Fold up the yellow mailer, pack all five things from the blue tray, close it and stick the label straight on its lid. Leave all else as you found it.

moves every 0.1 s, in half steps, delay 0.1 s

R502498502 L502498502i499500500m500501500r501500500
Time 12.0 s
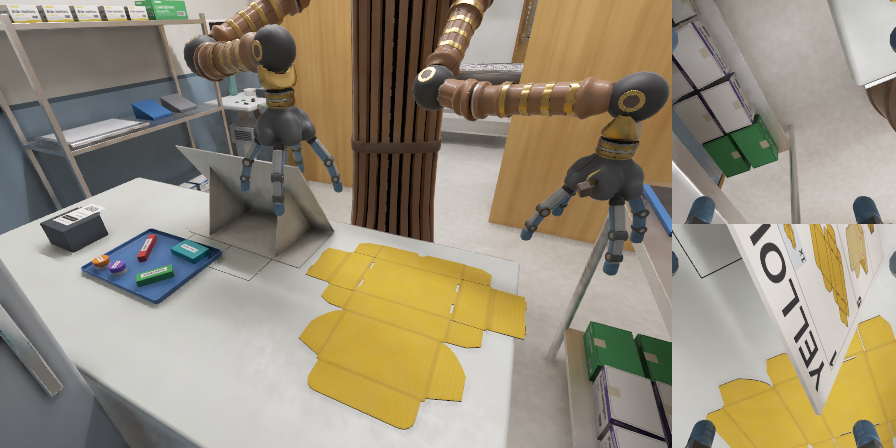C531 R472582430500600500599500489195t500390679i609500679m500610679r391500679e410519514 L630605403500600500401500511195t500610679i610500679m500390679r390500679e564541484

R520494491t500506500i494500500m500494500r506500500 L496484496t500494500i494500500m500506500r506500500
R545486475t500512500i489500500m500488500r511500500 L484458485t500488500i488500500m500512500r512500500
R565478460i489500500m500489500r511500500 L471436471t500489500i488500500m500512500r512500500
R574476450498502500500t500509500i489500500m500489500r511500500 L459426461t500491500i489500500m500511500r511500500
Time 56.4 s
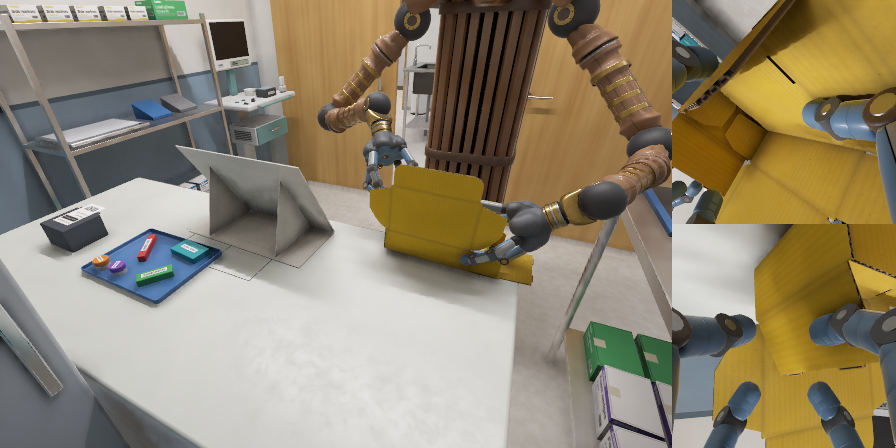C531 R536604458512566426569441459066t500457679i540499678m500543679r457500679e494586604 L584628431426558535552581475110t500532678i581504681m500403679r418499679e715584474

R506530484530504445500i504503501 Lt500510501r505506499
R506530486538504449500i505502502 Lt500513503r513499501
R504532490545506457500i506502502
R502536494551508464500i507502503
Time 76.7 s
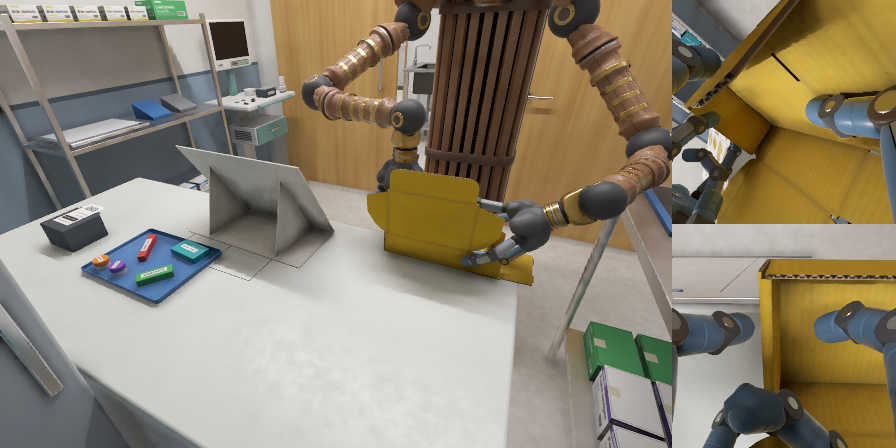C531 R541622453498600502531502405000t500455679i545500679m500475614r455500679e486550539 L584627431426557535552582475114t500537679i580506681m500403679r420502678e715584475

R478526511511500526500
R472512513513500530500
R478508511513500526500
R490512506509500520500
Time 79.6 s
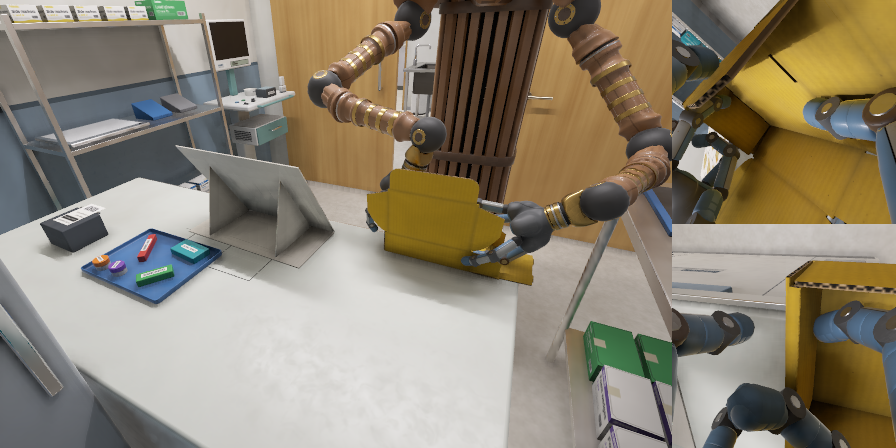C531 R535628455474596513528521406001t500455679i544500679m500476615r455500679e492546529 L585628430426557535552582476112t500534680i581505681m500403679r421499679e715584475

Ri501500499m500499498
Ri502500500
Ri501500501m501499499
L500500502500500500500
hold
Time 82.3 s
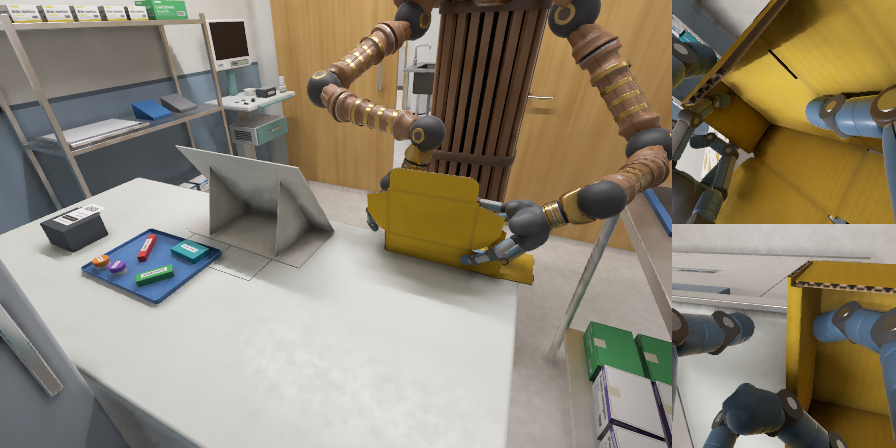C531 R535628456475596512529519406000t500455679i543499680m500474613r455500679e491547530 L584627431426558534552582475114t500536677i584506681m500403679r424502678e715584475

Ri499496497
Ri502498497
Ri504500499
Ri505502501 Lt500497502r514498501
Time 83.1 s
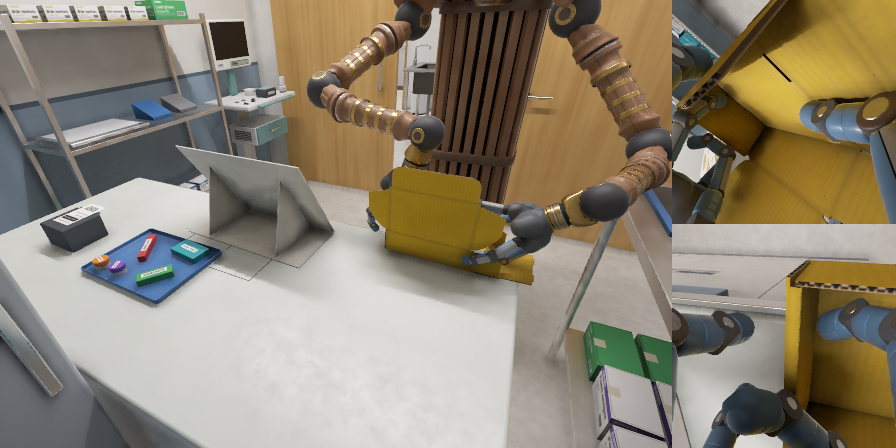C531 R536628456476596512529519406000t500455679i547501679m500474613r455500679e491547530 L585628430425557534552582476107t500530681i585502681m500403679r425496679e715585475

Lt500509498r513503499
Ri499499500
hold
Lt500511501
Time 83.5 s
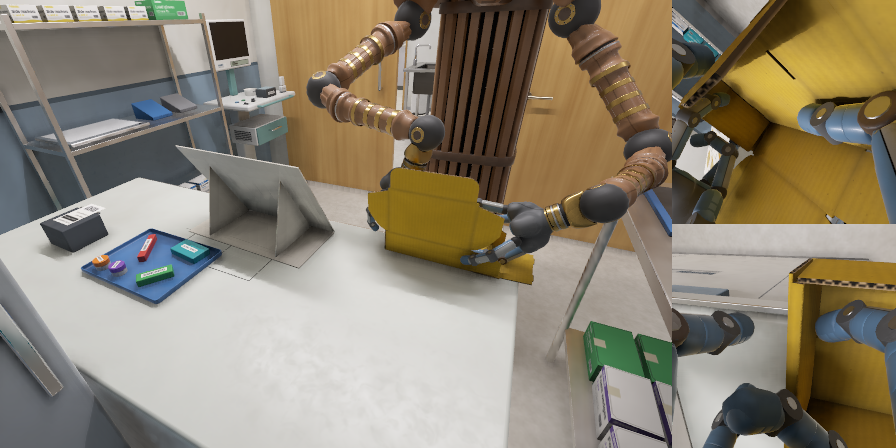C531 R536628456476596512529519406000t500455679i546500679m500474613r455500679e491547530 L584628431425556535550583476106t500528677i584505681m500403679r425500679e715585476

Lt500517502
Lt500521503
Lt500523504
Lt500525505
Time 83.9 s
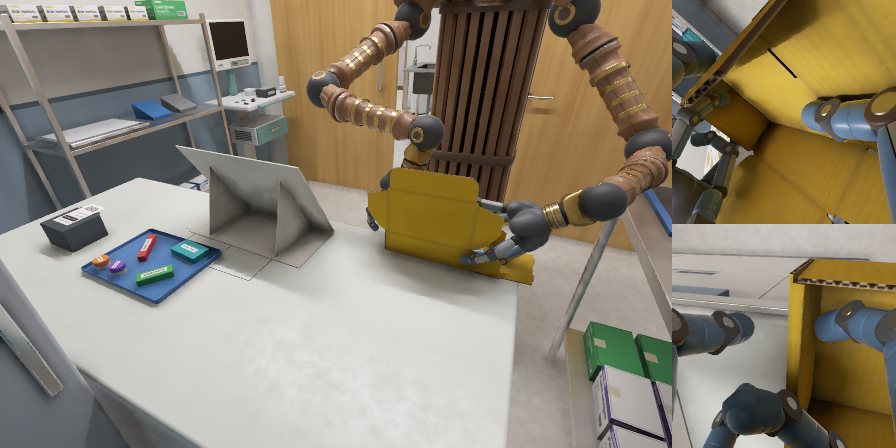C531 R535628456476596512529519406000t500455679i545500679m500474613r455500679e491547530 L584627431425556535551583475111t500534678i585506681m500403679r425501679e715585476

Lt500523504
Lt500497500i491492499r516498500
Ri499500500 Lt500494500i491489499r517497499
Lt500492499
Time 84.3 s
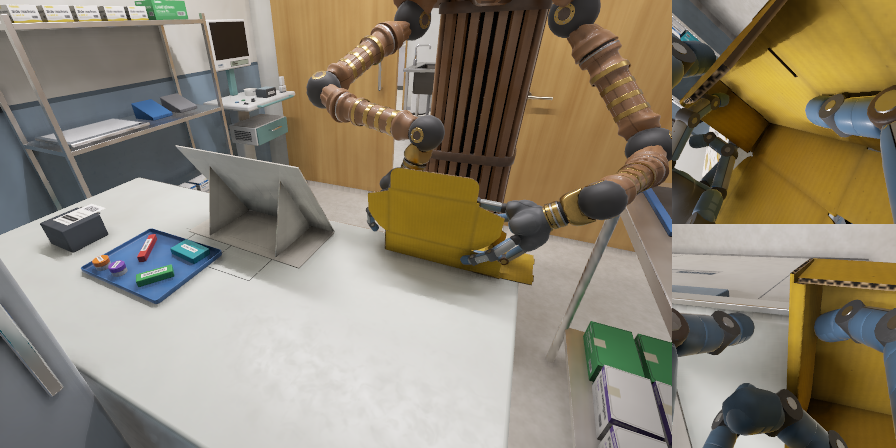C531 R536628456476596512529519406000t500455679i545500679m500474613r455500679e491547530 L584628430426558534552582475112t500535679i585504680m500403679r425500679e715584475

hold
Lt500504501
Rm501501501 Lt500512502
Rm501501502 Lt500519502
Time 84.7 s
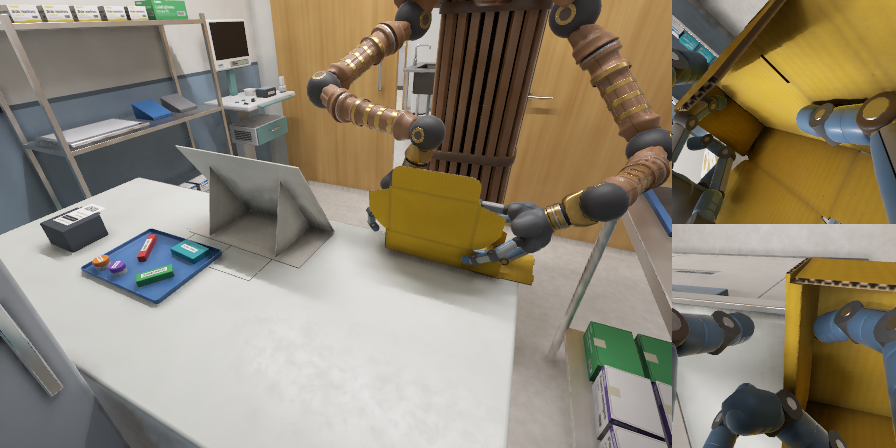C531 R536628456476596512529519406000t500455679i544500679m500474613r455500679e491547530 L585628430426558534552582475105t500528678i585498680m500403679r425496679e716585476

hold
Rm499500500
Rm499500499 Lt500502502
Ri501500500 Lt500502503
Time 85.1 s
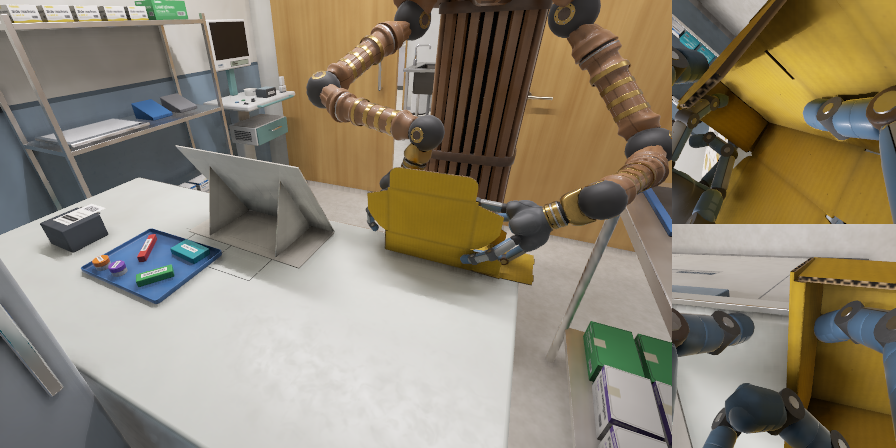C531 R535628456476596512529519406000t500455679i544500679m500475614r455500679e491547530 L584627431426557534552582475111t500534678i585499680m500403679r425500679e715584475

Lt500503503
Lt500506503
Rm500499500 Lt500509502
Rm501499501 Lt500511501
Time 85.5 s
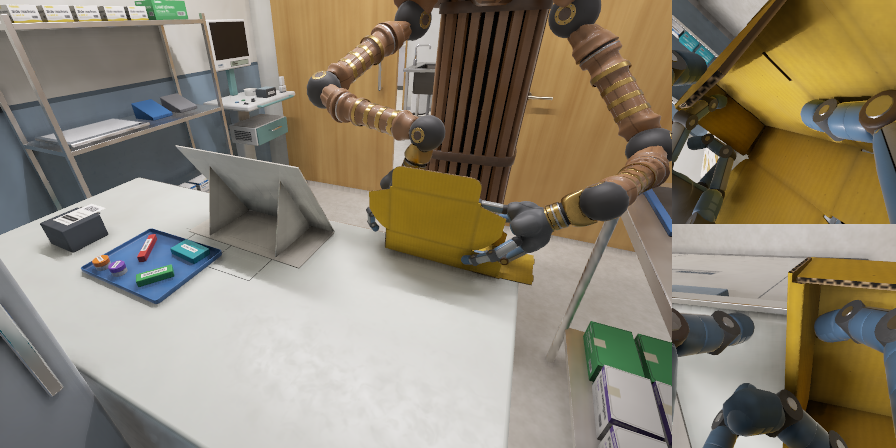C531 R536628456476596512529519406000t500455679i545500679m500475613r455500679e491547530 L585628430426558534552582475109t500532680i585497680m500403679r426498679e715585475

Ri499500500
R500500502500500502500
R496502508502502504500
R494506514502504506500
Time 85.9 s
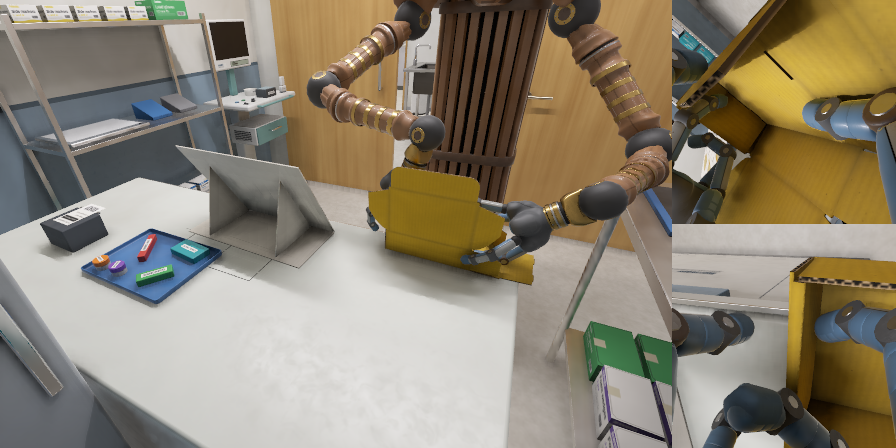C531 R535628456475596513528520406000t500455679i545500679m501474614r455500679e491547530 L584628430426558534552582475111t500533679i585498680m500403679r426499679e715584475

R494512512m499500499
R494514508502500502500i498494499
R494516506i497490499m499501500
R492522506i496487498m500502502
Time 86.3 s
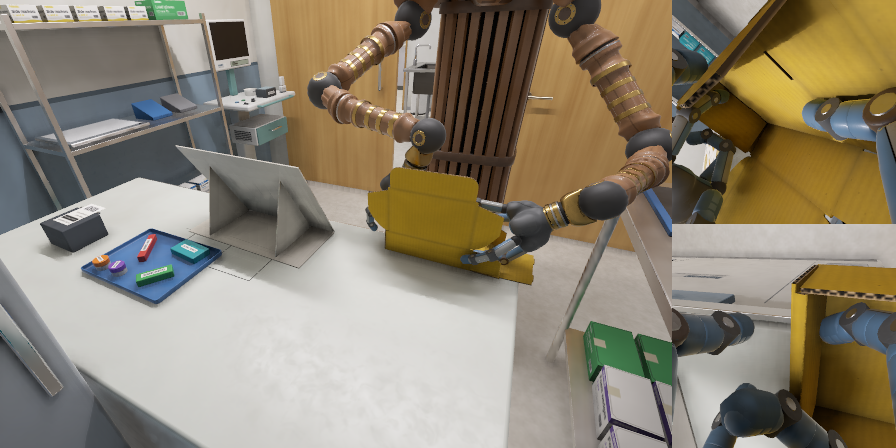C531 R535629458473595514526521406000t500455679i546504679m500473611r455500679e491548530 L584628430426558534552582475110t500533679i585498680m500403679r426499679e715584475

R490524506i495487499m500503507
R490528508i494487499m501505514
R490530510i492487499m502505515
R488532510i491488499m503505515
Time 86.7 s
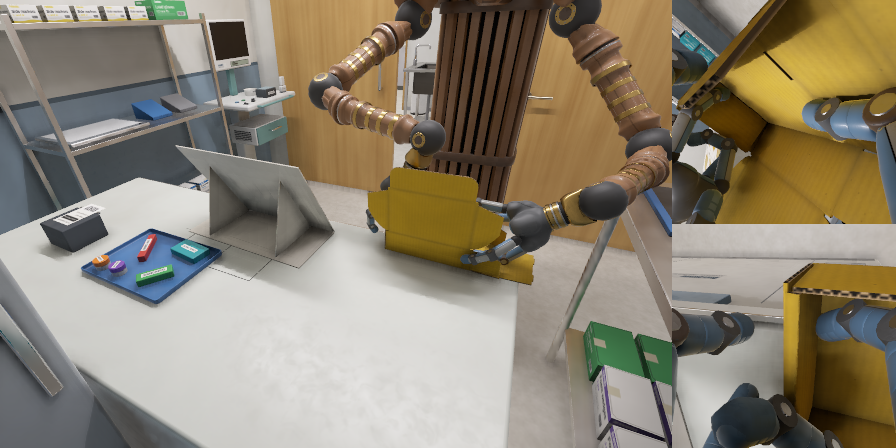C531 R535630457474596514526520406000t500455679i546500678m499472605r455500679e492548530 L584628430426557534552582475110t500533679i585498680m500403679r425499679e715584475

R488536512
R488540512
hold
hold
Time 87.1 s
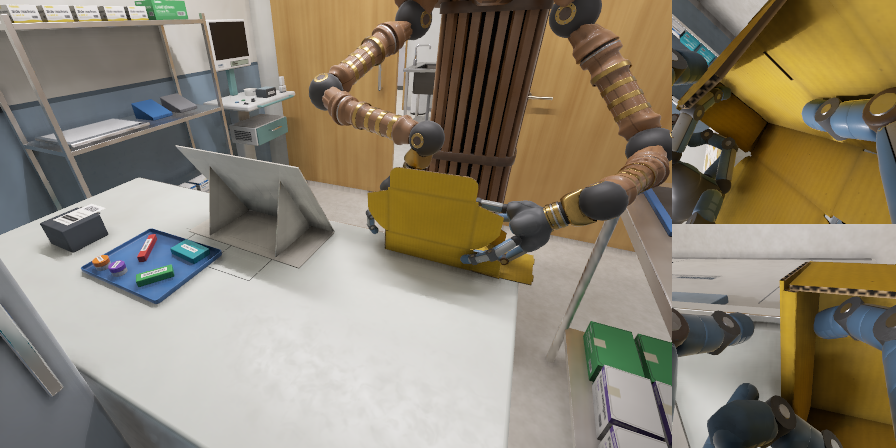C531 R536631457475596513526520405000t500455679i546497679m499471602r455500679e492549531 L584628430426557534552582475110t500533679i585498680m500403679r425499679e715584475

R486534514i498505499m502504516
R488514514502498506500i497507498
R490490514500498502500i496510498m503504516e490488504
R495464518490496492500i495507498m503505515e465486533
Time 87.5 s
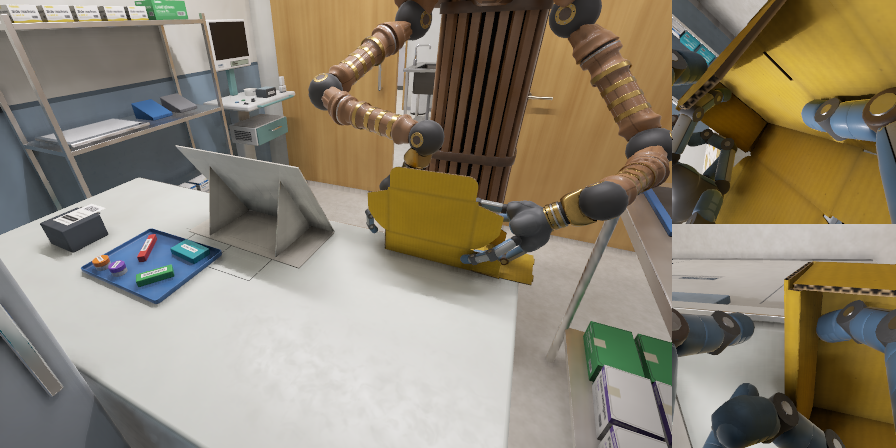C531 R535630458475596514526520405000t500455679i545503678m500472607r455500679e492549531 L584628430426558534552582475110t500533678i585498680m500403679r428498679e715584475

R495444522479496481500i496500499m502505514e442488568
R489434528473494469500i496491500m499503504e427486600
R483438533469488461500i496487500m498499497e428498628
R479458529475486467500i494487500m498498492
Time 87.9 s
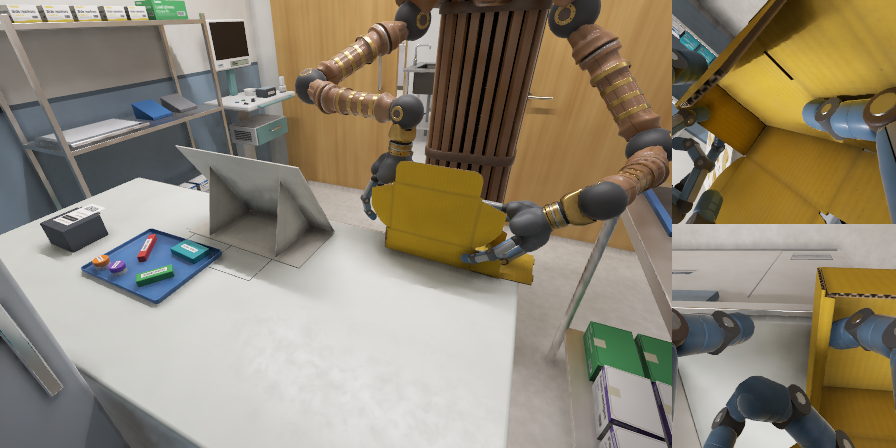C531 R534619462492600497531500405002t500455679i549510680m502477621r455500679e480546544 L584628431426557534552582475111t500533679i585498679m500403679r430499679e715585475

R483482517489490482500i489487497
R496498504498496494500i495492498m499499496 Lt500501500
Ri501500500 Lt500501500i491495500r513499499
Ri505504501 Lt500502500i491494499
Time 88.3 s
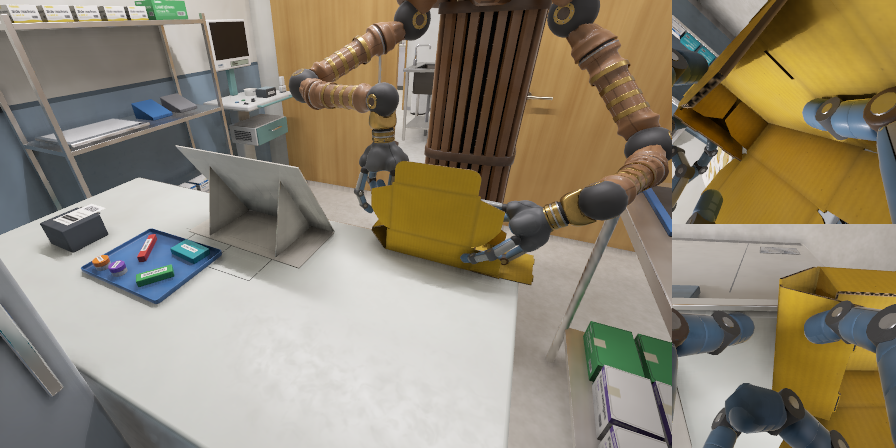C531 R532615464504599489535488407000t500455679i539495677m500475614r455500679e474548560 L584628431426558534552582475111t500534679i585498679m500403679r431499679e715584475

R500500500 Lt500506501r514499499
Ri506506501 Lt500511502i491496500r515499498
Ri507506501 L500500502500500500500t500515502
Ri503502501 Lt500518503
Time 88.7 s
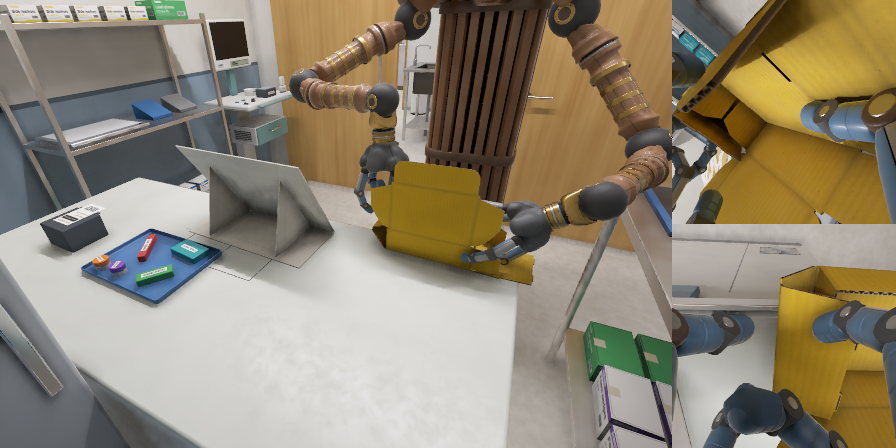C531 R532615464504599489535488407000t500455679i545500678m500475614r455500679e474548560 L584628430426558534552581474109t500532678i585495679m500403679r432496679e715584475

R502498502 Lt500502501r514498498
Ri498497501 Lt500499503i489497500r514496498
Lt500497503
Ri496497499 L500500502t500499504i489499501r515497498
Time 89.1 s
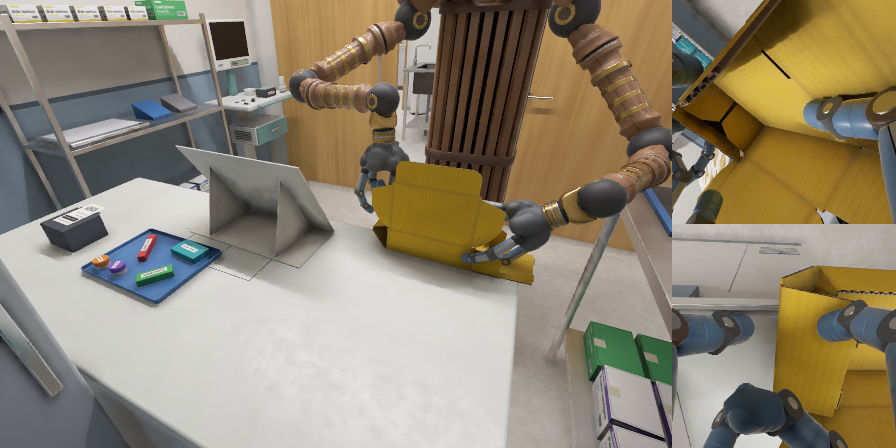C531 R532615464504599489535488407000t500455679i546501680m500475614r455500679e474548560 L584628430427559534553580474111t500533679i586494679m500403679r433497679e716584475

R498500504498498498500i498499499 Lt500502503
R481498517492484484500e480496553 L500500502504500506500t500505501
R461498531483468467500i501501500e471508607 L500504504506500508500
R449496538479462459500e480528627 L498508506506500510500t500504498
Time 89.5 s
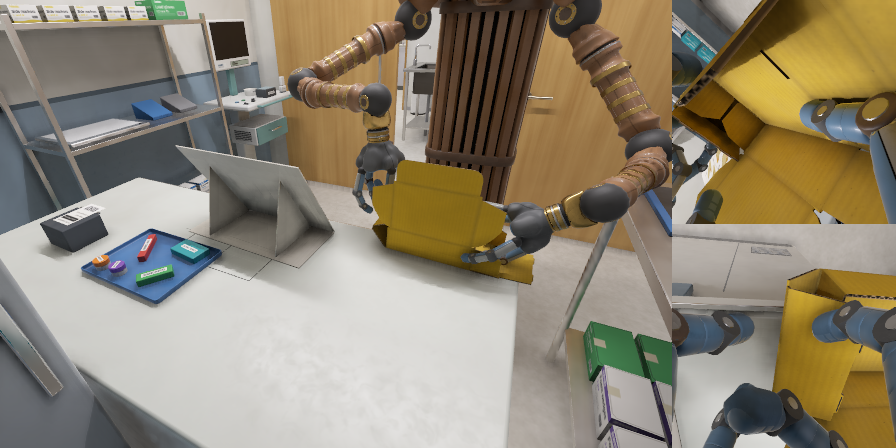C531 R530615466512598486542482411000t500455679i544499679m500475614r455500679e472548565 L584628430425556535551583476108t500531680i587494679m500403679r434496679e715585476

R463498527483474471500e495528586 L498512506504500508500t500508497
R484500508492490488500 Lt500511497
Lt500513498
Lt500520502
